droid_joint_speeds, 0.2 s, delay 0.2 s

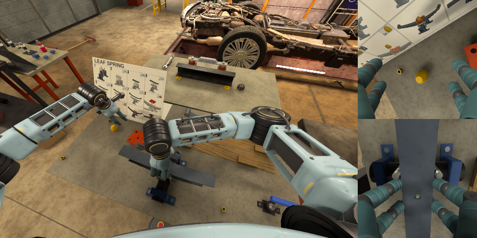R joints 67 14 -88 114 68 -96 122, 309 28 153, 0 -1 -100, 91 -41 1, 36, tips 18 -26 130, 19 26 131, -19 26 131, -19 -26 131. L joints 61 46 -69 84 -125 69 -108, 611 268 137, 39 2 -92, -76 -56 -34, 94, tips 18 55 131, 19 -56 131, -19 -55 131, -19 55 131. Torso joints 775. Base. Head -6 52. Camera 130 -7 664, 62 -6 -79, -10 -100 0

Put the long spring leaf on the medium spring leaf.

[-0.04, 0.00, -0.04, -0.04, -0.06, 0.05, -0.02, 0.81, 0.000, 0.000, 0.000, 0.000, 0.000, 0.000, 0.000, 0.000, 0.000, 0.000, 0.000, 0.000, 0.00, 0.00, 0.00, -0.01, 0.00, 0.00, 0.00, 0.15, 0.000, 0.000, 0.000, 0.000, 0.000, 0.000, 0.000, 0.000, 0.000, 0.000, 0.000, 0.000, 0.000, 0.000, 0.000, 0.00, 0.00, 0.00]
